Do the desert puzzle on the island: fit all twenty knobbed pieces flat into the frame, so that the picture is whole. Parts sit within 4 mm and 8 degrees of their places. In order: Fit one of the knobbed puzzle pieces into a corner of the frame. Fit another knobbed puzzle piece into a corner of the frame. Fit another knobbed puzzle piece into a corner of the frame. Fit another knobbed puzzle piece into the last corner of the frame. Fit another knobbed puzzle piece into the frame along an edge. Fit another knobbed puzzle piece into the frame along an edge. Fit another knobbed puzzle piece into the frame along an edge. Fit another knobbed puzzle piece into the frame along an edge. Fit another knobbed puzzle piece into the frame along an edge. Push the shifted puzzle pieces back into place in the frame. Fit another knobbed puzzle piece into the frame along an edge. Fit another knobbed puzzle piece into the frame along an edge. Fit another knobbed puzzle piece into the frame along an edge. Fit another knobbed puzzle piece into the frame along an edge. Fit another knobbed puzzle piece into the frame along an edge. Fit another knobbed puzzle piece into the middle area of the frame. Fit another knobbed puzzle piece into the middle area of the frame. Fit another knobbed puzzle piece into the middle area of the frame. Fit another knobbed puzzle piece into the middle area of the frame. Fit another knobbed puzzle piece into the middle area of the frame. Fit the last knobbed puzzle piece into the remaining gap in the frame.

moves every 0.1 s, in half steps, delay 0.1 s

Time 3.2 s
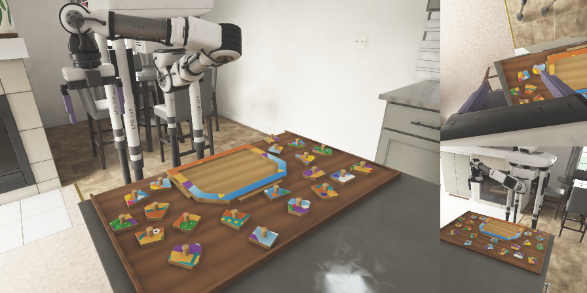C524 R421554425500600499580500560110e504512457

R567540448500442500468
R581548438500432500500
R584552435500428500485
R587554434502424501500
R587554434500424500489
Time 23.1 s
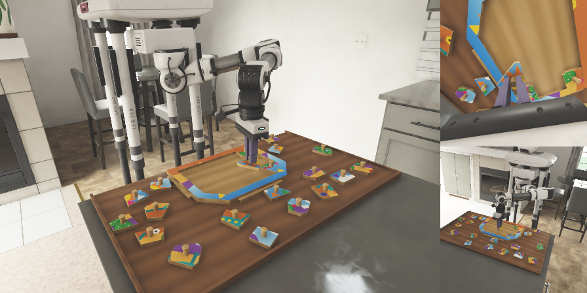C524 R518591429501600501460500592012e543526515

R405516442498462499500
R428528456500470500500
R460534474499482502500
R486530491
R498518499
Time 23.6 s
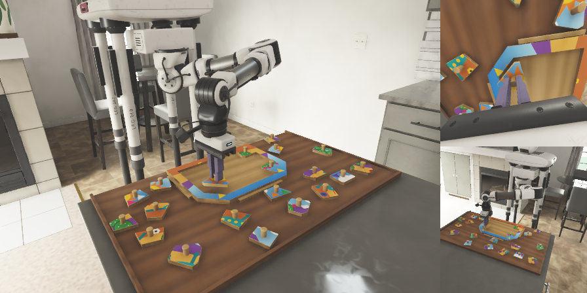C524 R495597415501600501434500576012e538526494

hold
R500500500
hold
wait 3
R500502500
R502504501
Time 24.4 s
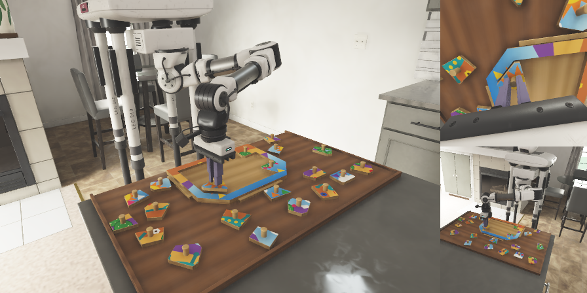C524 R495599415501600500434500575012e538527494

R502506501
R500508500
R498512499
R498512499
R501510498
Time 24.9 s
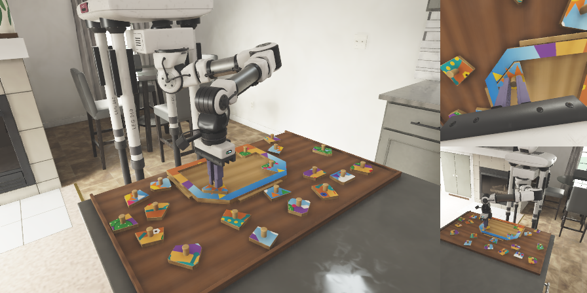C524 R495601415501600500434500575012e538528493

R501508498
R501506498
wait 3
R500500500500500500516
hold
hold
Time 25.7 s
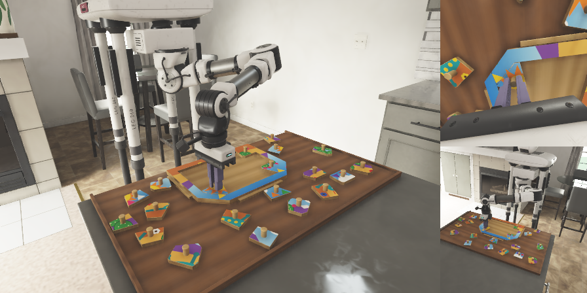C524 R495603415501600500434500575012e538529493

hold
hold
hold
R500490500
R500470500e501492504
R517458499500498500500
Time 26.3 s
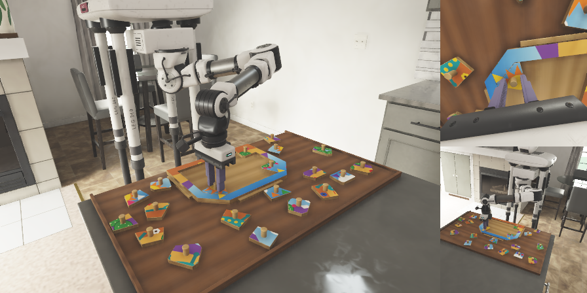C524 R495602415501600500434500575028e538528493

R547462498500490500500
R581474497500482500500
R609486495500476500500
R624494494500472500500
R628498493500472500500
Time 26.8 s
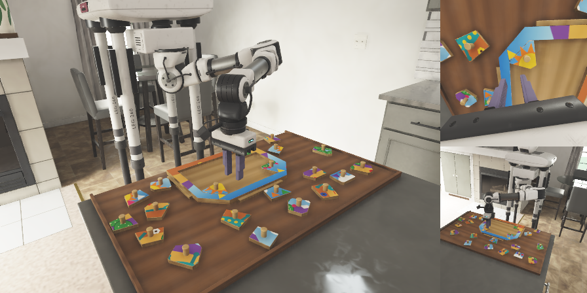C524 R511594414501600500426500567028e540526499

R628500493500472500500
R628502495501472498500
R630504496501470498500
R628502493498470499500
R618506494498474499500
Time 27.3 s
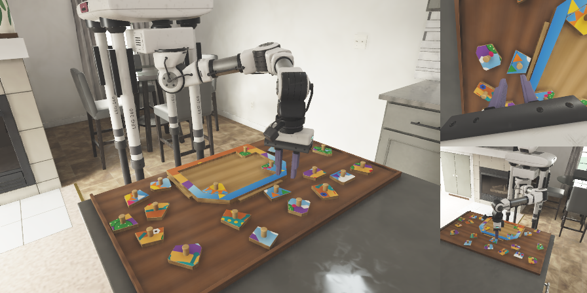C524 R546593413501600501411500545028e541529503

R598514496501478498500
R569520495501484498500
R537522495
R515518499499498497500
R504510499
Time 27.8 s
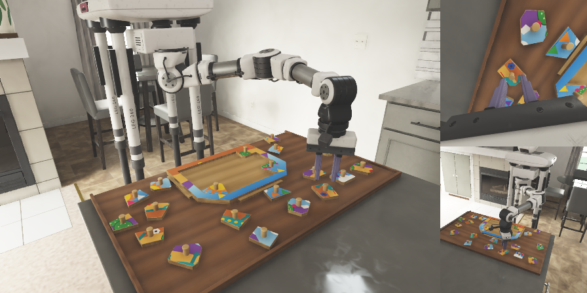C524 R568597412501600501404500529028e541533498

hold
R499500497500500500500
hold
hold
hold
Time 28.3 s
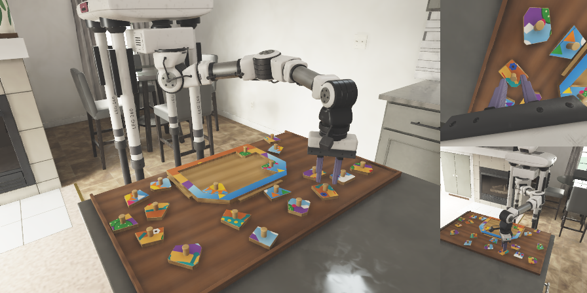C524 R569598412501600500404501529028e541534498

hold
R500510500
R500522500
R500526500
R501522498500500500479
R499514497
hold
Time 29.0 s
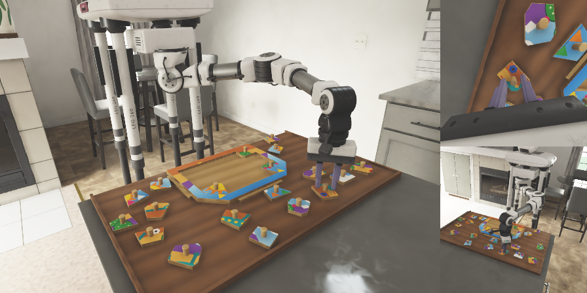C524 R569603412501600500404501529028e541536498

hold
hold
hold
R500496500
R500480500
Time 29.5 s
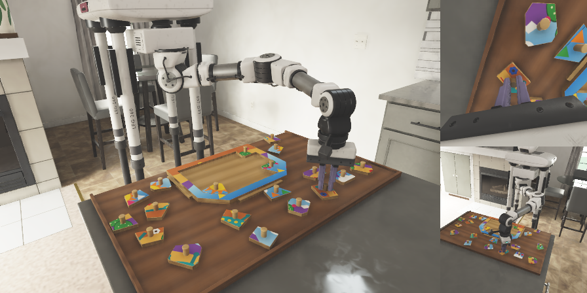C524 R569603412501600500404501529013e541537498

R497462503
R478448510500508500500
R453444516500518500500
R420458526500530500500
R391476536500538500500
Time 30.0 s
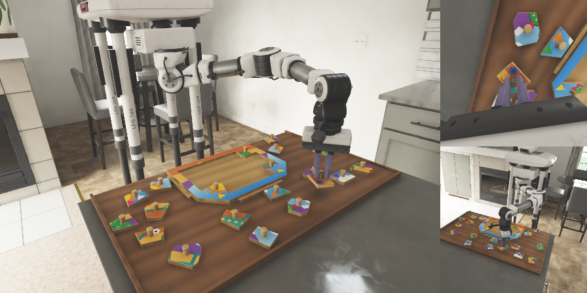C524 R564594414502600500406501534012e541531501

R377492542502544501500
R374498543501546503500
R375502541501546503500
R375502541501544503500
R373502541500544500500
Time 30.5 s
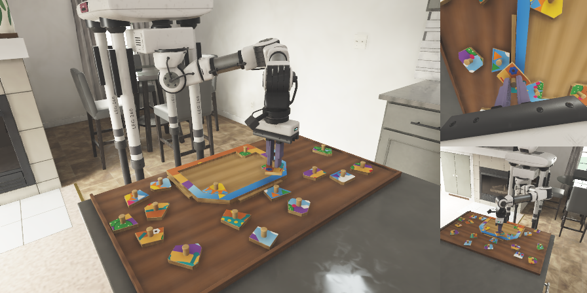C524 R532591424502600500426501568012e542525513

R373502541500544500500
R374500539501546503500
R374502539501546503500
R374504539502546501500
R378508540502544501500
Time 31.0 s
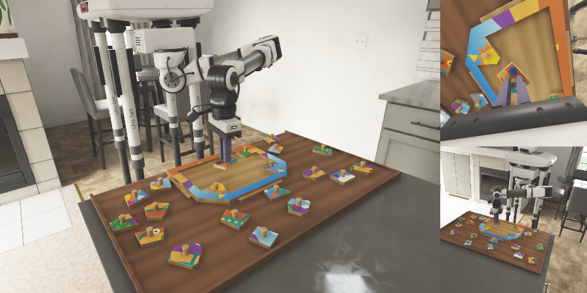C524 R499591434501600500460501592012e542523513

R397518534499536502500
R422530525499528502500
R455534515501516503500
R482530505
R498518499500500500500
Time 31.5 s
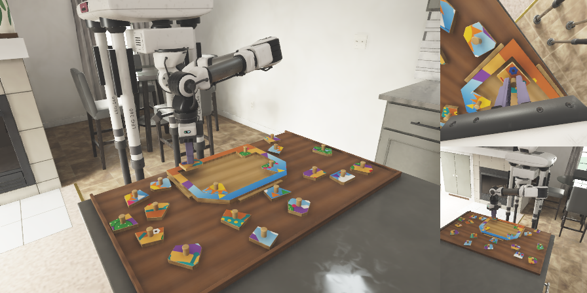C524 R475597442501600500488500599012e540524503

hold
hold
R500500500
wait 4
R498502499
R496504499
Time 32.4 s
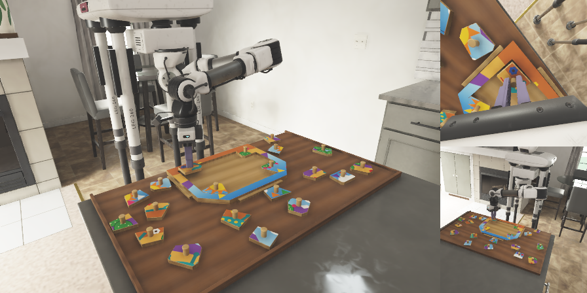C524 R475599442501600500488500599012e540525502

R498508499
R497510501
R497512501
R497510501
R498508499
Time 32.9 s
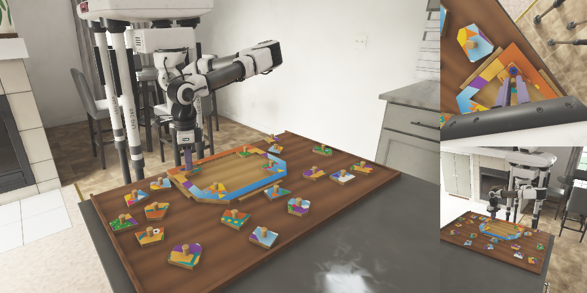C524 R474602442501600500488500599012e540526501

R498506499
hold
hold
hold
R500500500
hold
hold
hold
R500500500500500500516
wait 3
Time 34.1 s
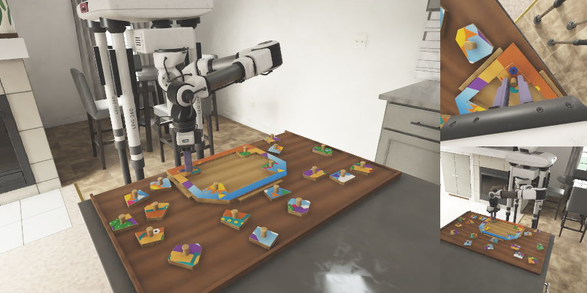C524 R474602442501600500488500599025e540527501

hold
hold
R500492500
R500474500
R490460492500498500500
R469460473500490500500
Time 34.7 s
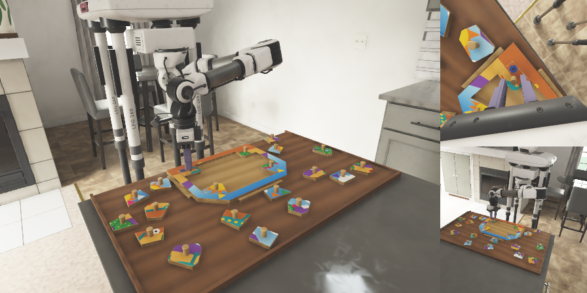C524 R474599442501600500488500599028e540526501

R447470449500482500500
R425484427500472500500
R412494416500466500500
R406500413500466500500
R412504416500468500500
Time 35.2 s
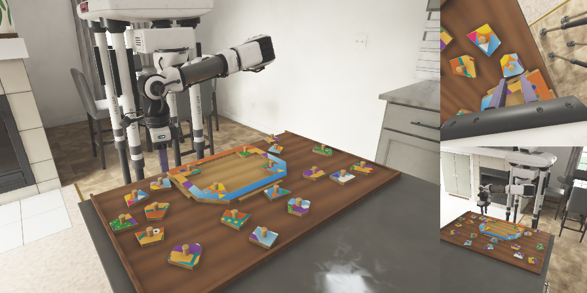C524 R456593425501600500466500594028e530521480

R424510429500472500500
R442516445498478499500
R466522468497488501500
R487522487
R497512495500498500500
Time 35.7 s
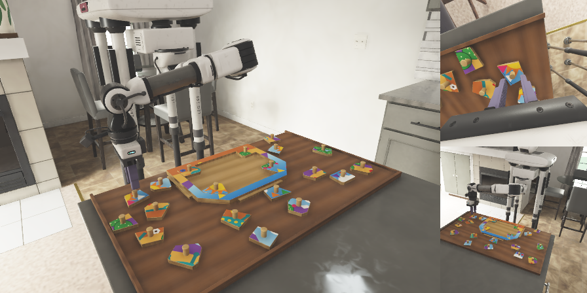C524 R441597411501600500449500586028e514523460

hold
R500500500
hold
hold
hold
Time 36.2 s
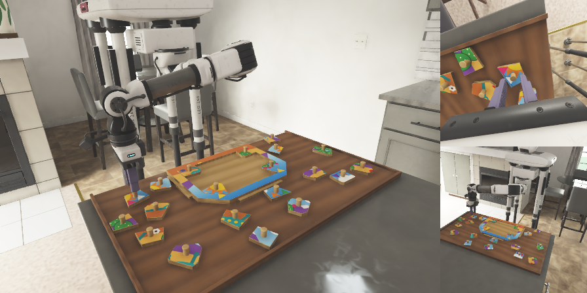C524 R440598411501600501448500586028e514523460

hold
R500512500
R502524501
R502530501
R500526500499500502479
R500514500
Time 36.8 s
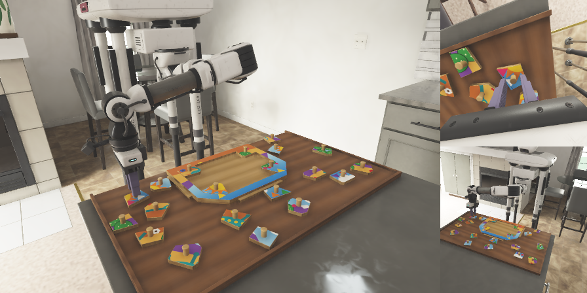C524 R441602411501600501449500586028e514525459

R500504500500500500500
R500500500
hold
hold
R500496500
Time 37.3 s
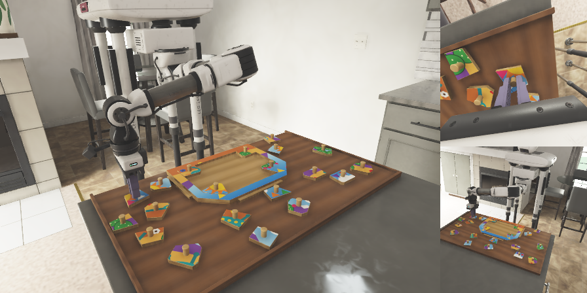C524 R441604411501600500449500586012e514526459

R500480500
R504462499
R524450504500502500500
R548448507500506500500
R583460510500508500500
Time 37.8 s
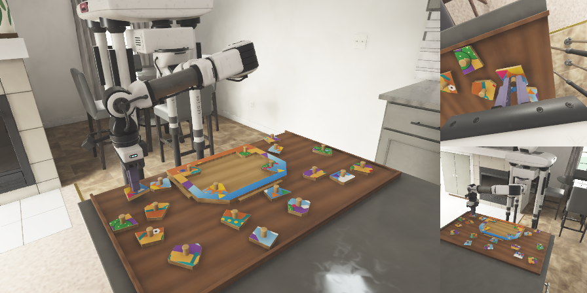C524 R443597411501600500449500586012e515523461

R610476513500510500500
R623490515500510500500
R625498516500512500500
R625500516500512500500
R625500516501510498500
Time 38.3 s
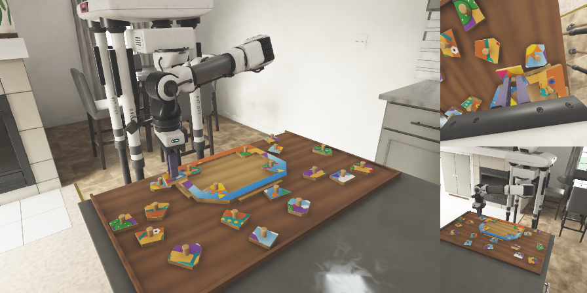C524 R471591414501600500457500590012e530521481

R625504516501510498500
R621508516500512500500
R601520512500510500500
R575530508500506500500
R539532502
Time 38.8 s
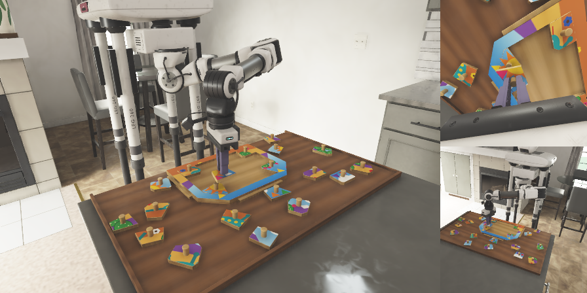C524 R502593419500600500467500594012e540525500

R512528502
R500518500
hold
hold
hold
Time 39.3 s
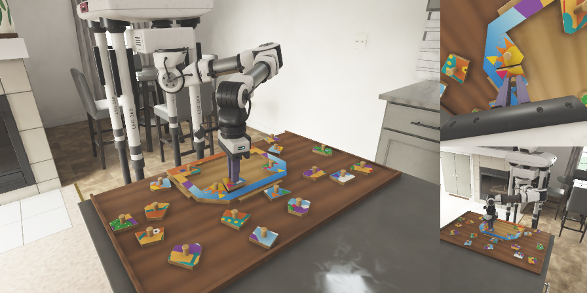C524 R507599419501600500467500595012e541529502

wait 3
R500500500500502500500
R502502501
R502506501
R500510500
R498512499
R499512497
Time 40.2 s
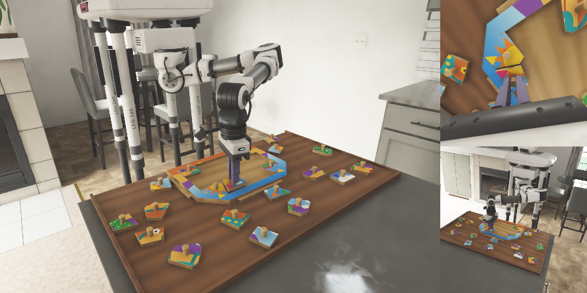C524 R508600419501600500468500595012e541529502

R499510497
R499508497
R499504497
hold
hold
